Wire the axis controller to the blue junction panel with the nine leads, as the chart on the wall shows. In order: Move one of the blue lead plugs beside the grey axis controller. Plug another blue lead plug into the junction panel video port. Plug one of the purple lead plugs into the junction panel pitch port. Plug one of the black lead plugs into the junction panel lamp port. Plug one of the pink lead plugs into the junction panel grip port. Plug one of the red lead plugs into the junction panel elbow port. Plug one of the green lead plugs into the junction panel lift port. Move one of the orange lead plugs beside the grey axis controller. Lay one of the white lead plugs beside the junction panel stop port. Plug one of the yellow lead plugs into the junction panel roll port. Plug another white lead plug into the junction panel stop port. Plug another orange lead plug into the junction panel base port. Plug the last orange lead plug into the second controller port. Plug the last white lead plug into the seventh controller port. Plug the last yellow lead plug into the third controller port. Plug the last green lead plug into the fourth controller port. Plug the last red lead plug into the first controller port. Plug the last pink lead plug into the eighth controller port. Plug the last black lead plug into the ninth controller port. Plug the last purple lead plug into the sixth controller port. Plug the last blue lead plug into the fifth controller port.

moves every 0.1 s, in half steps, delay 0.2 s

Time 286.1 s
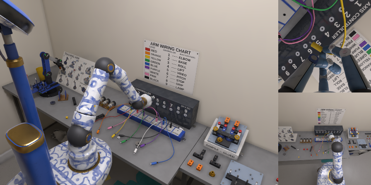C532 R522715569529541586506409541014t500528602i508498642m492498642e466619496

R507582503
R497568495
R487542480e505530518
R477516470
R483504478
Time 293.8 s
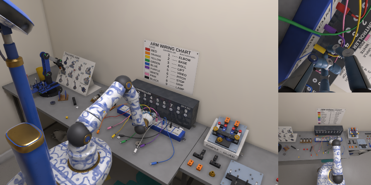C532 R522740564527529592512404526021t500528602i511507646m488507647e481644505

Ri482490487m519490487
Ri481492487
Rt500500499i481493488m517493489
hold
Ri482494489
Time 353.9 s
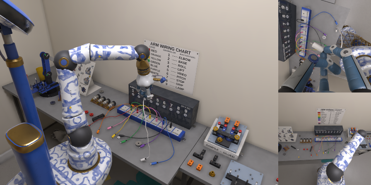C532 R513652488514598511424518437014t500528601i508501642m491501643e425595467

hold
R520494515
R542490530
R551488536498492494500
R553488539494482484500
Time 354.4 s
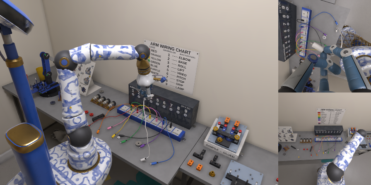C532 R516651490514598511424517437014t500528601i508501642m491501643e430594465

R556494547488464472500
R561506551482446459500
R558516547477438455500
R551526543473438456500
R545538542470438455500
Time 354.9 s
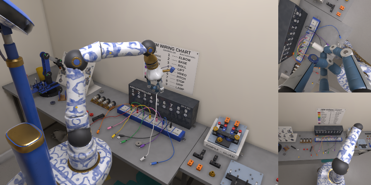C532 R532651502533594508454523414014t500528601i508501642m491501643e435595469

R541546540467438457500
R537554533463438460500
R533562531462438461500
R530566530460440462500
R530568530457440464500
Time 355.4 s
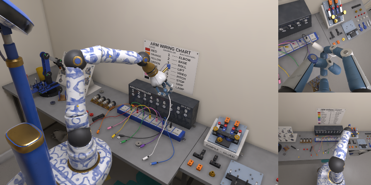C532 R544663513562578509515499401014t500528601i508501642m491501643e434597474

R531570532455440465500
R532572529455442465500
R532572529455442465500
R535574530453442466500
R536576531452442465500e529574589
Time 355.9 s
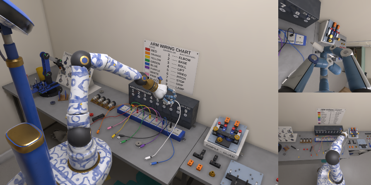C532 R554682521578560519555450433014t500528601i508501642m491501643e439605488

R536578531454442464500e528596599
R536580531457440464500e533614596
R538580532460440462500e541630586
R540584534465446463500e548642571
R537590530472454466500e553642554
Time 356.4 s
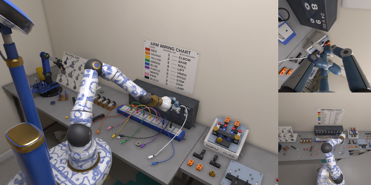C532 R564703531580545540551414494014t500528601i508501642m491501643e449632513

R527594523483470478500e544622533
R515592512493486490500e529598519
R505580504e519580511
R497568495
R487542480
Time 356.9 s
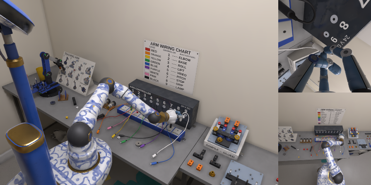C532 R572727538574538555530407522014t500528601i508501642m491501643e459662521

R478516471
R484502480
R496500493
hold
hold
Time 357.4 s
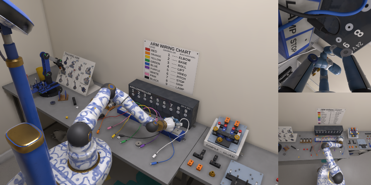C532 R568734533574537555530407522014t500528601i508501642m491501643e458666522

R494510494508500490500
R489520491513500484500
R491520494509500489500
R495518496504500495500
R497516495e499520503
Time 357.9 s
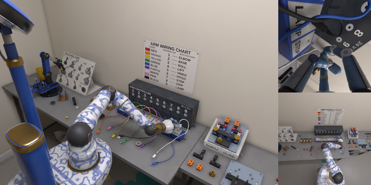C532 R567737532577529557524404517014t500528601i508501642m491501643e458673523

R495514496t500500501i488498493e496518501
R497510499m512496493
Ri488495492
Rm512494492
R500506500t500500499i488494492
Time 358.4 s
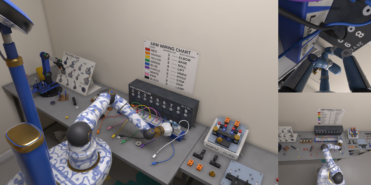C532 R566739532577527558522404515014t500528602i507504643m493505643e457676523

hold
R500508500
R500510500
hold
hold
hold
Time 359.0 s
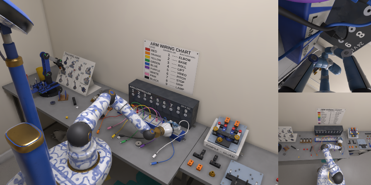C532 R566740531577527558522404515015t500528601i507505643m492505643e457677523

R500502500
R500496500
hold
hold
hold
Ri511506501m490506501
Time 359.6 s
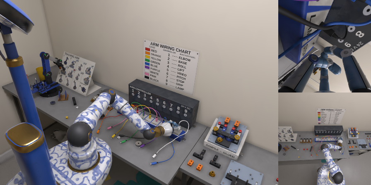C532 R566739531577527558522404516013t500528601i507502642m492503643e457676523

Ri509505499m491505499
R500500500i509505499m491505499
Rt500500501i505504502m495504502
Ri500501504m500501504
Ri497499503m503499503
Ri497499503m503499503
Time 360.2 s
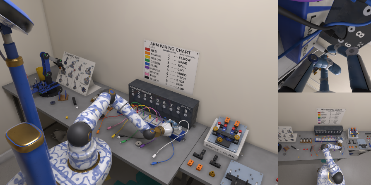C532 R566740531577527557522404516028t500528602i517509643m483509643e457676523

hold
Ri499500501m501500501
hold
hold
R502502503m501500500
R504504507
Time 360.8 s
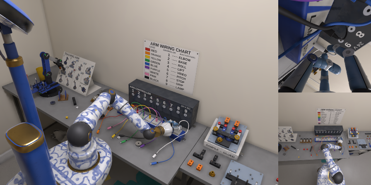C532 R566740531577527557522404516024t500528602i514508647m486508647e457676523

R503504505
hold
hold
hold
Ri491495499m508495499
Ri484491492m515491492
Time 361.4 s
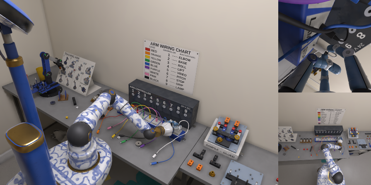C532 R567740532577527557522404516024t500528602i514508646m487508647e458676523

Rm515491491
Ri482491488m519490487
Ri481492487m519491487
Ri480493487m519492487
Rt500500499i480494487
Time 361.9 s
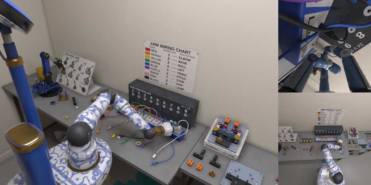C532 R567740533577527558522404516015t500528602i509502645m491503645e458676523

Ri481495488
hold
hold
R502510499
R503514501
R503518501
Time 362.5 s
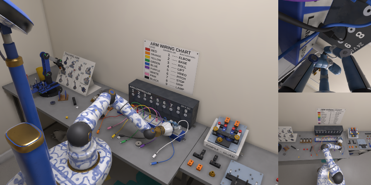C532 R567740533577527558522404516014t500528601i508502644m492503644e458676523

R502522499
R500524500
R500520500
R499516498
hold
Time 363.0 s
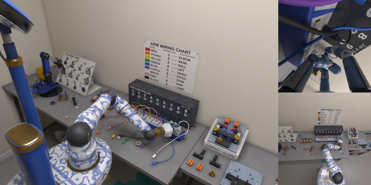C532 R567742533577526558521404515016t500528601i507506644m491507645e459678522

R500506500
R500498500
R500494500
R500492500
hold
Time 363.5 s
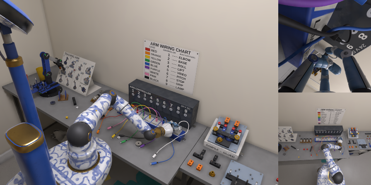C532 R567741533577527558522404516015t500528601i507504644m491504645e459677522

hold
hold
Rt500501501i502502499m501501497
Rt500500499i510506500m491505499
Ri509506499m491505499
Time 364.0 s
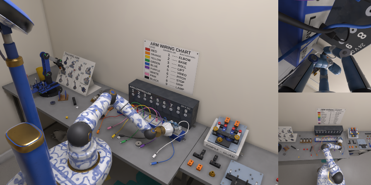C532 R568740533577527557522404516013t500528601i507501643m491501644e459676522

Rt500500499i510506500m491505498
Ri503503503m497503502
Rt500500501i499501503m502501503
Rt500500502i496500503m505500503
Rm504500502
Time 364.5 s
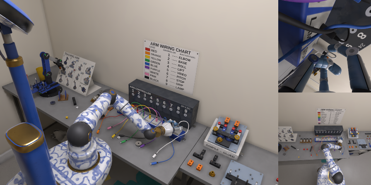C532 R567741533577527557522404516029t500528600i518508643m482507642e458676522

hold
Rm501500501
hold
hold
R476482482e480492506
R450464469
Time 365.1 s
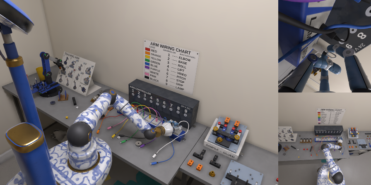C532 R567741533577527557522404516024t500528602i514508646m486508647e459676522

R425454478490504499500
R408452492480506499500
R399454508468510500500e366428501
R401456514457514500500e343424485
R406460515455514501500
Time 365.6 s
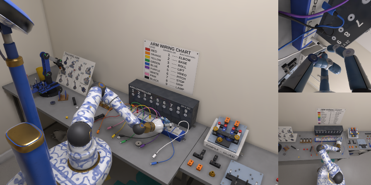C532 R546729529579535550523407529024t500528602i514508646m486508647e435662525

R414462515457512505500
R416464515458510506500
R415466514460508508500
R415470514459508511500
R415474516461508514500
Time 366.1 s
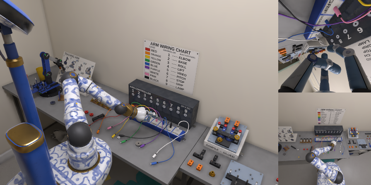C532 R522720532581554525530426561024t500528602i514508646m486508647e404640512

R410478520462506518500
R404484519461504521500
R397490519460502527500
R388498520459500532500
R380510523461498538500
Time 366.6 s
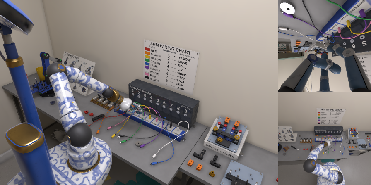C532 R495715536570572499543459581024t500528602i514508646m486508647e401621497

R374520524462498545500
R375528522465496552500
R376534520471496561500
R379536521476494564500
R386540521481494566500
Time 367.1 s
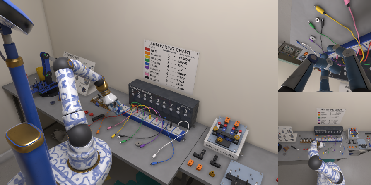C532 R460722541535590474546507589024t500528602i514508646m486508647e413616498

R407550516487496559500
R431560512492498549500e537538540
R461568507496498534500
R487572502500500522500
R498568501502500513500
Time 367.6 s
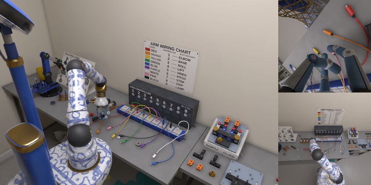C532 R437737544494593464531536588024t500528602i514508646m486508647e423625508

R500558500
R500534500
R500510500
hold
hold
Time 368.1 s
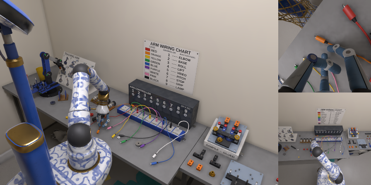C532 R437749544489593464529538588024t500528602i514508646m486508647e427632513

R487506495500488500500
R475514488500476500500
R477522487500476500500
R483526490500482500500
R490526492500490500500
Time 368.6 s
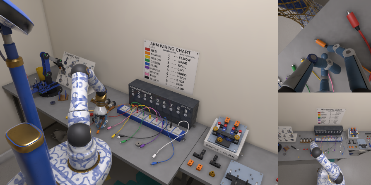C532 R433751543493593463519537591024t500528602i514508646m486508647e424632513

R497524495
Ri500501501
R501512494i502504504m499505503
Ri502506504m498509504
Ri502509505m497512505
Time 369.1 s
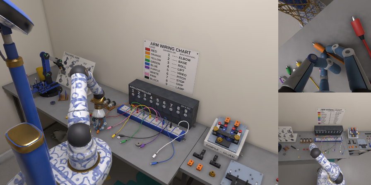C532 R432755542495593463513537592020t500528603i512504645m488504645e423634514

Rt500500499i504511505m496515505
Ri499508504m502511504
Rt500500499i482492488m519493488
hold
Ri485494489m516494489
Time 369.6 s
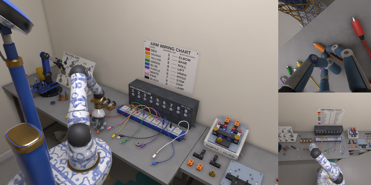C532 R432755541495593464513537592020t500528602i511506646m489506647e423634514

Rt500500501i487500493m514500493
Ri487502495m513502495
hold
hold
R500504500i488501495
Rt500500499m512501495
